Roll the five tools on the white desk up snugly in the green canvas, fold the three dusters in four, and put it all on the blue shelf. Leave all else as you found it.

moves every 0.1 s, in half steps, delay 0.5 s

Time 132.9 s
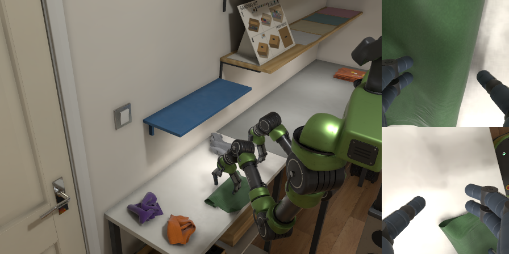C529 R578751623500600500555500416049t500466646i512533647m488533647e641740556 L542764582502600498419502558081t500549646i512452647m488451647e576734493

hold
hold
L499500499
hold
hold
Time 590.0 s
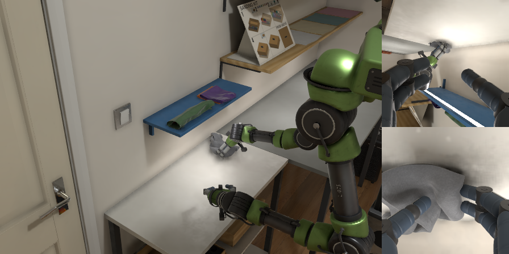C529 R544763655459585534444506418033t500475645i512525646m488525646e620687570 L531732538507544590400503507040t500529646i512472647m488472647e613693436

Ri500496500m500496500
Ri500499500m500499500
Rt500506498i500496499m500496499
Rt500510496i500493498m500493498
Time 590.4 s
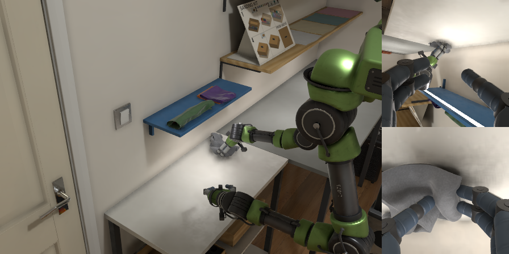C529 R544763655459585534444506418024t500480645i512521646m488520646e620687570 L531732538507544590400503507040t500529646i512472647m488472647e613693436

Rt500511496i500492498m500492497
hold
Ri500496499m500495499
Rt500503499i500497499
Rt500502500m500497500
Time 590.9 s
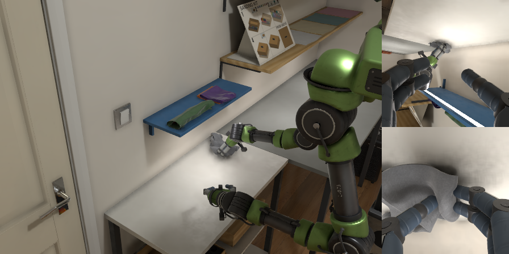C529 R544763655459585534444506418014t500485645i512517646m488516646e620687570 L531732538507544590400503507040t500529646i512472647m488472647e613693436

Rt500503500i500497500
Rm500497499
Rt500503499m500496499
Rt500504499i500496499
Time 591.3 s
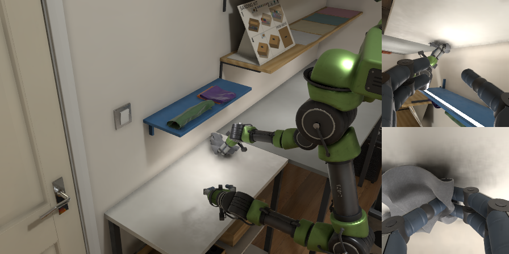C529 R544763655459585534444506418000t500494641i512510644m488508644e620687570 L531732538507544590400503507040t500529646i512472647m488472647e613693436

Rm500495499
hold
hold
Rt500505498i500496498m500494498
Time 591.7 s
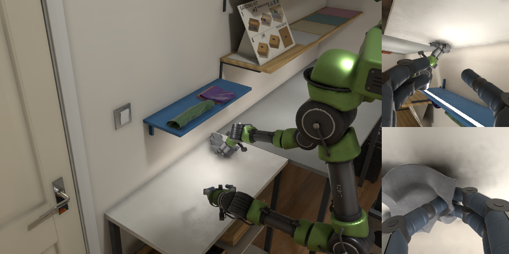C529 R544763655459585534444506418000t500495643i512509645m488508645e620687570 L531732538507544590400503507040t500529646i512472647m488472647e613693436

R501496496
R510490482
R519482462
R528478442500498500500i500496499
R534476428500496500500
R535480416501492499500
R535484407501490499500
R537490400500488497500
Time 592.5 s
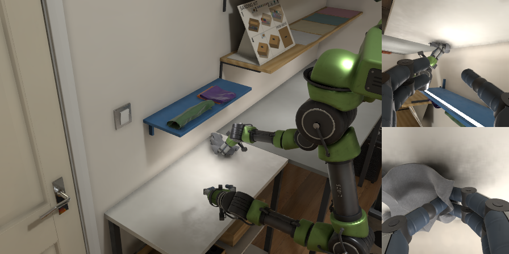C529 R545762653459585534444506418000t500495643i512508645m488508646e622689568 L531732538507544590400503507040t500529646i512472647m488472647e613693436

R536494399500488497500
R534496397500488497500
R534498397500488500500
R533498396500488500500
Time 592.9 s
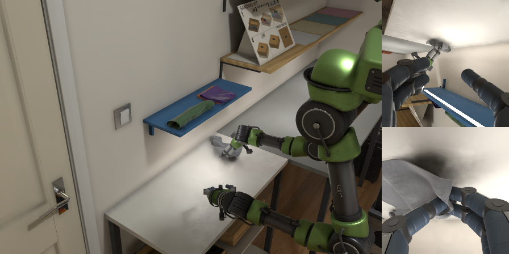C529 R550759641459585533446507416000t500495643i512508645m488508646e632695558 L531732538507544590400503507040t500529646i512472647m488472647e613693436

R533498396500488500500i500495498
R533498396500488497500
R536500396500488497500
R536500396500488497500
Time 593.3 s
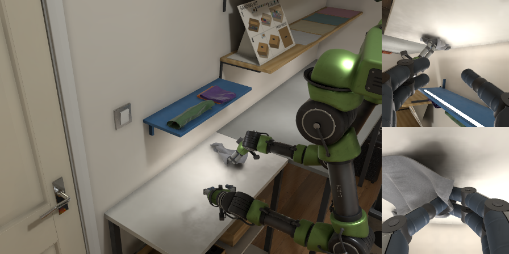C529 R555758625458585531452508413000t500495643i512508645m488508646e643698549 L531732538507544590400503507040t500529646i512472647m488472647e613693436

R537500397499488499500
R538502399500486500500
R541504402500486500500
R544510407500486500500
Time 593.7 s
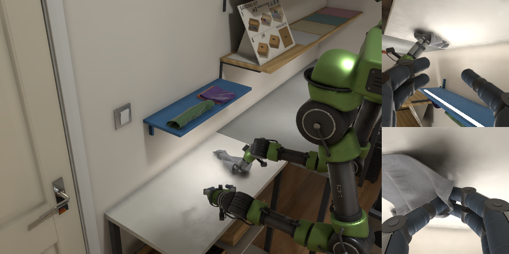C529 R560758609457586528458509410000t500495643i512508645m488508646e654700542 L531732538507544590400503507040t500529646i512472647m488472647e613693436

R544514416500486500500
R539520431
R531524445
R520520464
